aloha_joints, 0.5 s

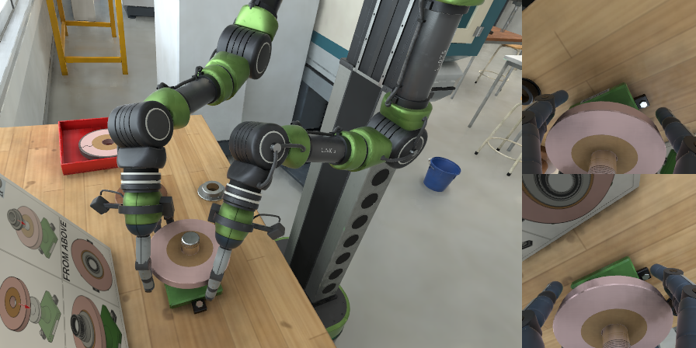R joints -39 34 55 25 -60 148, 536 217 71, -13 1 -99, -40 -92 4, 116, tips 0 -67 145, 12 58 148, -12 75 145. L joints 3 -13 117 -26 -75 -125, 431 274 71, 8 -10 -99, 57 82 -4, 116, tips 0 67 145, 12 -58 148, -12 -74 145. Torso joints 743. Base. Camera 604 630 577, -43 -68 -60, -89 43 15
[0.059, -0.234, 2.047, -0.452, -1.314, -2.186, 0.92, 0.000, 0.067, 0.145, 0.012, -0.058, 0.148, -0.012, -0.074, 0.145, -0.682, 0.600, 0.964, 0.437, -1.042, 2.588, 0.92, 0.000, -0.067, 0.145, 0.012, 0.058, 0.148, -0.012, 0.075, 0.145, 0.743, 0.000, 0.000, 0.000]

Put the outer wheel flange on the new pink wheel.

[0.069, -0.229, 2.166, -0.438, -1.423, -2.250, 0.93, 0.000, 0.068, 0.145, 0.012, -0.066, 0.147, -0.012, -0.067, 0.146, -0.671, 0.598, 1.089, 0.416, -1.157, 2.633, 0.87, 0.000, -0.061, 0.145, 0.012, 0.060, 0.146, -0.012, 0.062, 0.147, 0.743, 0.000, 0.000, -0.001]
